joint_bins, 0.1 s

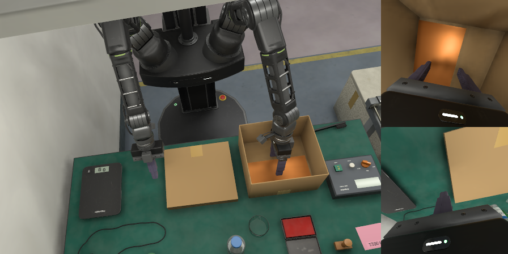R joints -31 35 -35 118 -9 7 9, 565 -193 886, 42 0 -91, 0 100 0, 0. L joints -16 43 -36 105 26 22 55, 561 277 831, 24 -5 -97, -97 0 -24, 80. Torso joints 589. Camera 1010 28 1969, -50 -5 -86, 9 99 -12

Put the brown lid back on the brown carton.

128 128 128 128 128 128 128 0 126 127 127 128 127 128 128 192 128
